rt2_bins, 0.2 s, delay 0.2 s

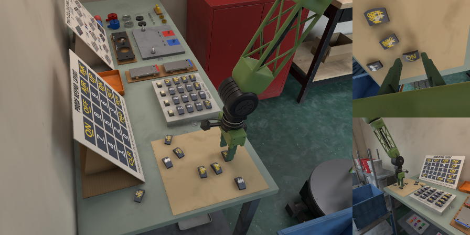R 823 115 879, 0 0 -100, 15 -99 0, 48. Base. Camera 1039 675 1613, -6 -71 -70, -100 9 0

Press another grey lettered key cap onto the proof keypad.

0 128 128 120 128 128 128 138 128 128 128
